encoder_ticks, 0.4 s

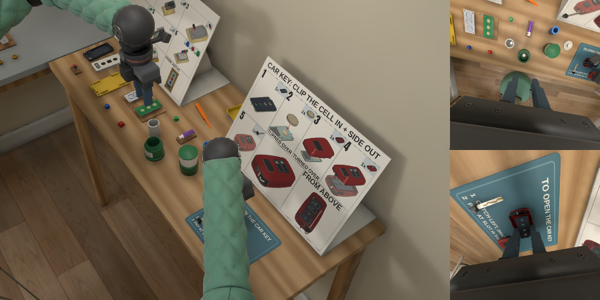R joints 83 40 -88 107 75 -103 148, 757 -180 26, 5 -28 -96, 99 13 1, 22. L joints 94 43 -76 117 100 -103 -94, 654 126 234, 0 0 -100, 18 -98 0, 27. Torso joints 544. Base. Camera 423 -793 1116, 29 58 -76, 90 -43 1
2994,2506,1048,3263,2897,876,3734,22,3113,2539,1182,3384,3183,874,978,27,544,0,0,2048

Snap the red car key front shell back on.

2993,2501,1049,3262,2897,874,3738,0,3113,2539,1182,3384,3182,874,978,27,544,0,0,2048
